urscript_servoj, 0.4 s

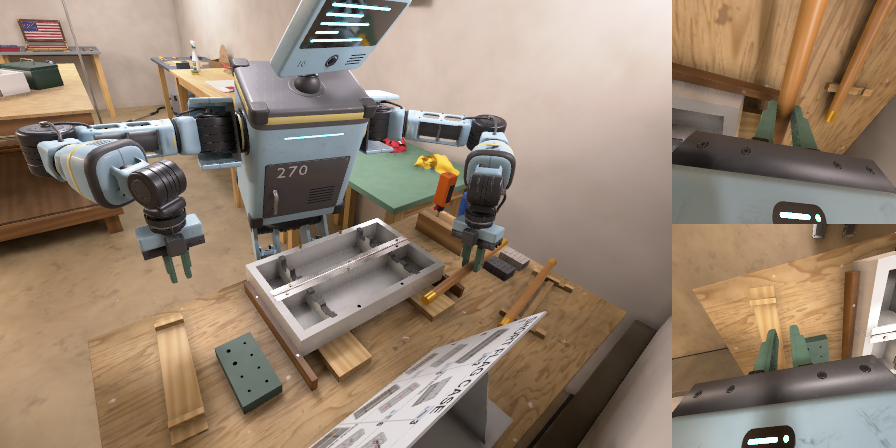R joints 127 82 -104 127 -87 90 -147, 363 -382 158, 1 0 -100, -20 98 0, 17. L joints 114 54 -102 104 83 -78 -23, 514 302 104, 14 4 -99, 95 28 15, 21. Torso joints 457. Base. Camera 969 -333 643, -75 38 -54, 41 91 6
servoj([2.2218, 1.4249, -1.8209, 2.2124, -1.5170, 1.5749, -2.5580]) # right
rq_move(214) # right
servoj([1.9982, 0.9475, -1.7745, 1.8138, 1.4434, -1.3579, -0.3953]) # left
rq_move(207) # left
set_torso([0.457])
set_base([0.000, 0.000, 0.0000])

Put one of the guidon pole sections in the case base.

servoj([2.2156, 1.4233, -1.8255, 2.2105, -1.5209, 1.5689, -2.5584]) # right
servoj([2.0061, 0.8357, -1.7475, 1.9994, 1.4757, -1.4201, -0.1305]) # left
rq_move(254) # left
set_torso([0.459])
